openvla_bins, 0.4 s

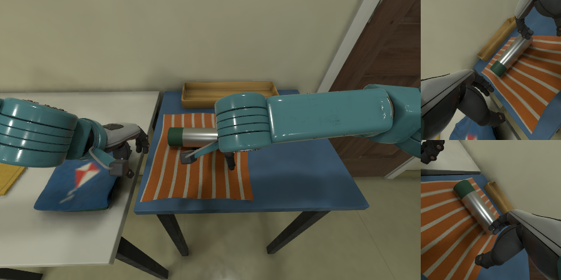R 46 31 451, 15 65 75, -8 -74 66, 64, tips 15 8 125, 21 88 126, 4 86 125. L -173 48 423, -1 67 74, -16 73 -66, 54, tips 15 -12 124, 21 -81 125, 4 -81 125. Base. Head 1 48. Camera 423, 0 -67 -74

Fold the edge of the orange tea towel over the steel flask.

149 168 126 126 105 138 151 128 131 128 128 125 128 128 126 128 155 156 142 128 128 128 149 128 128 128 128 128 128 128 128 128 128 128 128 128 128
